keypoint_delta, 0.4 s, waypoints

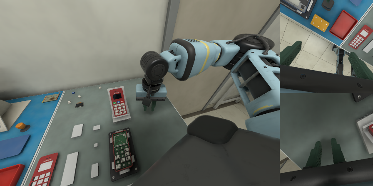R 41 343 266, 0 100 -1, -100 0 2, 23. L -454 193 -69, 0 100 0, 82 0 57, 110. Base. Head -35 43. Camera 406, 0 68 73, 100 0 0

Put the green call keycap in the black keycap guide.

R522508649499501493501501510 L500500500 B500500500
